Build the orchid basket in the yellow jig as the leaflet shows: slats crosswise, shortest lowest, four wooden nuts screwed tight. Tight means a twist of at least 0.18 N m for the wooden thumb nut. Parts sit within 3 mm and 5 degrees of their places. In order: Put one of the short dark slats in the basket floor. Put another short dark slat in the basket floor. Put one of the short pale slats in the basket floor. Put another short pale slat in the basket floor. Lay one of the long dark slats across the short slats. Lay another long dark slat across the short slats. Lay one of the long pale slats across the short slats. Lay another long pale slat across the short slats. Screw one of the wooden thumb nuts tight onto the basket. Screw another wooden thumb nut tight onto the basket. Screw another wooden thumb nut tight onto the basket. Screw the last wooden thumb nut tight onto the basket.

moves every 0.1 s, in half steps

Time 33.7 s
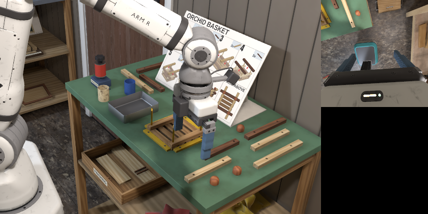C531 R525647449500600500546500411110e440549448

hold
B500500502
B500500508
B501500518
B501500531
R500500502 B501500543
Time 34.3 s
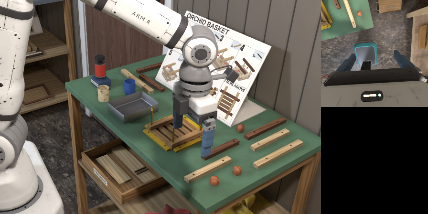C531 R525647451500600500547500412110e440549449

B501501554
R500500502 B502501566
B503501575
R500500502 B502502585
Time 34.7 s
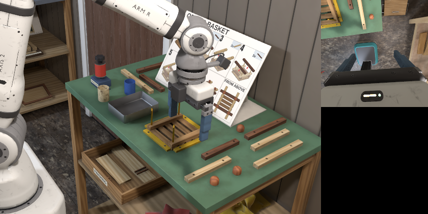C531 R524647465500600500557500418110e440549453

B502502595
B503503603
R498500502 B503504610
R498500504500498500500 B503504615
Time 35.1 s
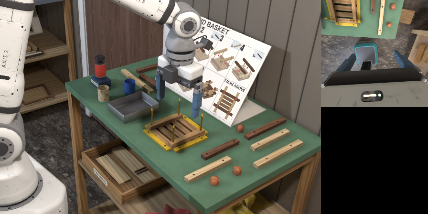C531 R517647491500600500573500432110e438549461

R500500498 B502505619
B504509616
B503508615
B500506616
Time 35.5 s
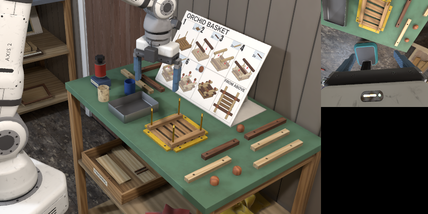C531 R502647520500600500589500454110e434549469

B501511610
B502514604
B501512606
B504515603
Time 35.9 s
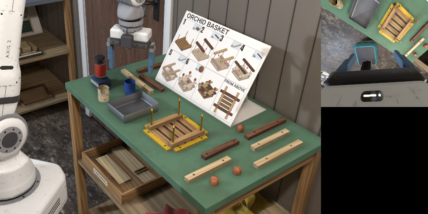C531 R485647538500600500597500474110e428549475

B508518585
B505513569
R513498489 B505514565
B505517553
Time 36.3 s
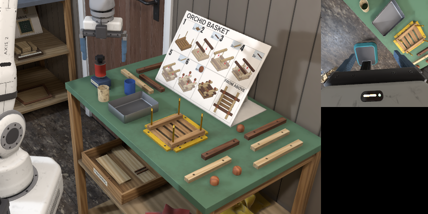C531 R461646555499600501600501498110e420549481

R491502509 B502516546
R508498495500502500500 B500516541
R505498493 B501518531
B500518523
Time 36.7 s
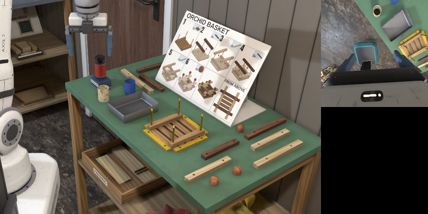C531 R450647562500600500600500506110e417549483

hold
R506498495 B500518504
B503519493
R500500502 B506519477
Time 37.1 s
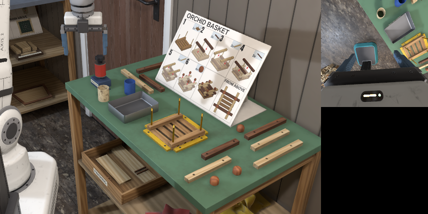C531 R447646564500600500600500509110e417549484

B510518459
R502500500 B513517439
R502500500 B516516420
B518515403
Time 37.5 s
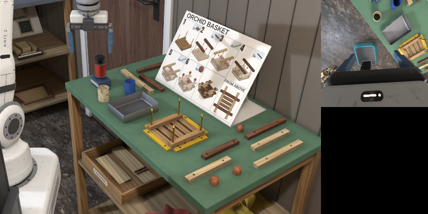C531 R453647567500600500600500504110e418549490

B521514389
R500500498500502500500 B524512378
R502500500 B527509367
B528509359
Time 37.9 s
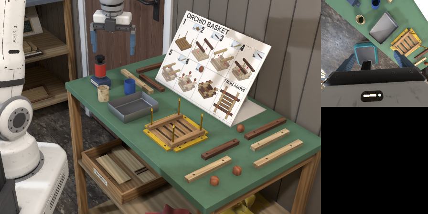C531 R472647567500600500599500486110e424549496

R500498498 B530506350
B532502349
R508504501 B531502346
B529502346
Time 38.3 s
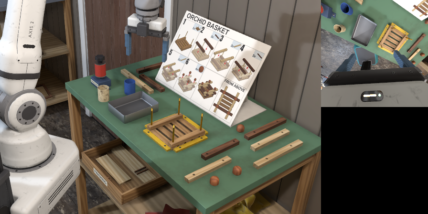C531 R499648558500600500592500461110e434549502

B534494363
R515508507 B532493377
B527499390
B527494400
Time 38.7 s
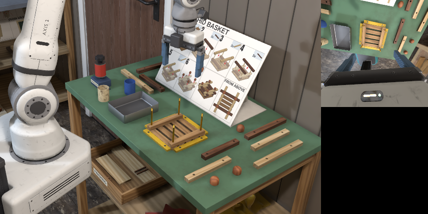C531 R523647542499600500579500439110e447549505

B525489420
R512508501 B519493429
B517492440
R494496501 B516486464
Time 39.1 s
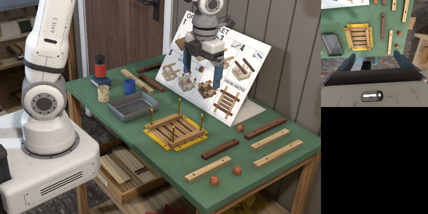C531 R538645523501600500562500422110e456549505

R514510501500498502500 B511488478
R494498505 B507488487
R490492503 B503487495
hold
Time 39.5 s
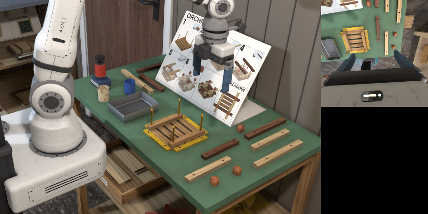C531 R543647521500600500559500419110e460549506

hold
hold
hold
hold
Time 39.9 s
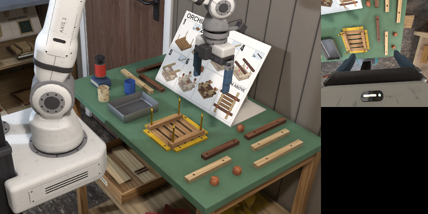C531 R543647521500600500559500419110e460549506

hold
R504516500500500500490 B500500500
R508532501500500500476
R510542501
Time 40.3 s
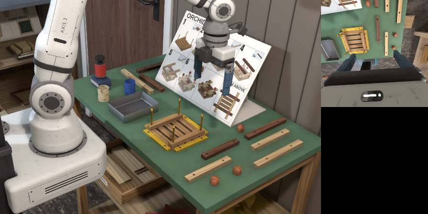C531 R544650521500600500559500419104e462549507

R512540503500500500468
R512538501
R516538503500500500472
R516540503
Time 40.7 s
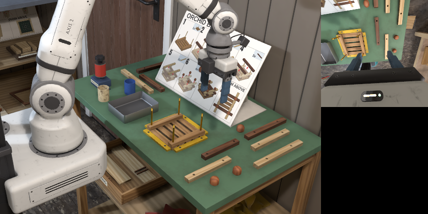C531 R547658521500600500559500419068e468551508

R518544502500498500477
R522554502
R526566504500500500494
R531584505
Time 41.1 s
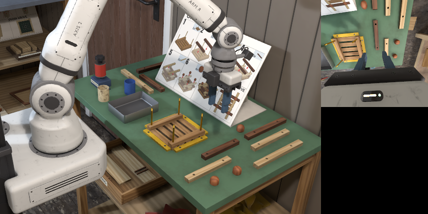C531 R551669522500600500560500420044e477555509

R533598505
R528602503
R520594502500498498500
R510572501
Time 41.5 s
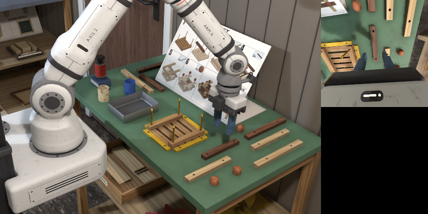C531 R557687523499600500559500420044e493564512

R504548500
R502524500
hold
hold
